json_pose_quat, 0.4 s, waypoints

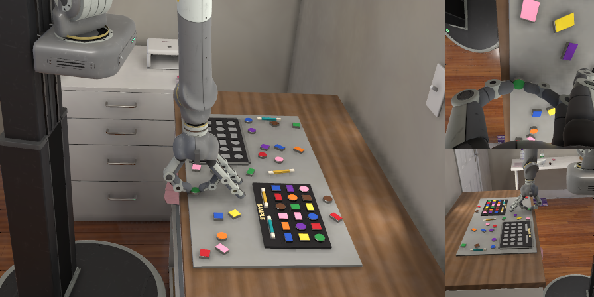R 395 -175 24, 6 1 -100, 98 19 6, 17, tips 0 -23 158, 30 115 166, 0 17 160, -30 114 166. Base. Camera 517 -1406 899, -4 86 -52, 99 10 8
{"arm": {"position": [0.395, -0.175, 0.024], "rotation": [0.018, 0.636, 0.772, 0.023], "gripper": 0.017, "thumb": [0.000, -0.023, 0.158], "index": [0.030, 0.115, 0.166], "middle": [0.000, 0.017, 0.160], "ring": [-0.030, 0.114, 0.166]}, "base": [0.000, 0.000, 0.000]}

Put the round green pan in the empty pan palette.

{"arm": {"position": [0.417, -0.130, 0.041], "rotation": [0.018, 0.635, 0.772, 0.024], "gripper": 0.002, "thumb": [0.000, -0.021, 0.157], "middle": [0.000, 0.012, 0.158], "ring": [-0.030, 0.116, 0.164]}}
